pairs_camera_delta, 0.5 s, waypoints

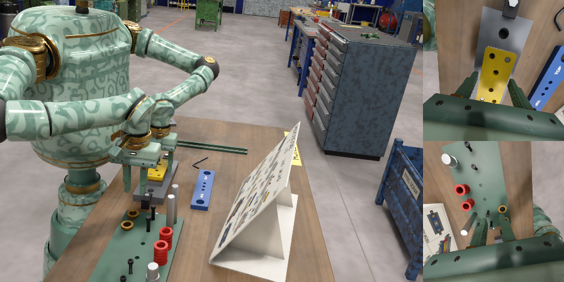R -188 115 911, -10 91 41, -99 -13 6, 27. L -177 86 1227, -9 91 41, 99 12 -5, 66. Base. Camera 663, 9 -91 -42

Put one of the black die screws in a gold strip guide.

R: position x=+7 y=+85 z=-70 rotation rx=+1.5 ry=-10.5 rz=-4.7 | L: position x=+58 y=-74 z=+41 rotation rx=-0.2 ry=+0.1 rz=-0.1
